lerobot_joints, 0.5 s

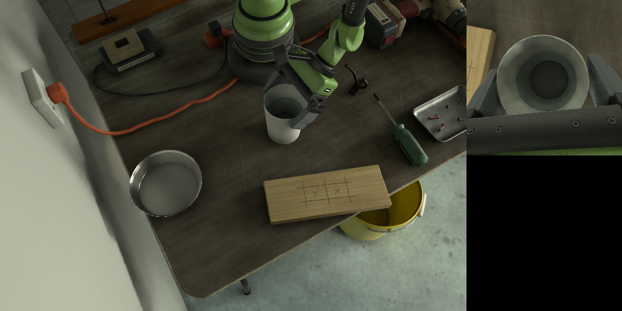R joints -15 49 136 -94 50 -5, 208 -69 834, 0 -69 -72, -100 0 0, 94. Camera 604 -343 1498, -46 17 -87, 47 88 -8
{"j1.pos": -14.7, "j2.pos": 49.2, "j3.pos": 136.3, "j4.pos": -94.1, "j5.pos": 49.6, "j6.pos": -5.1, "grip.pos": 100}

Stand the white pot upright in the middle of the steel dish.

{"j1.pos": -14.2, "j2.pos": 50.0, "j3.pos": 136.4, "j4.pos": -95.4, "j5.pos": 49.5, "j6.pos": -3.8, "grip.pos": 97}
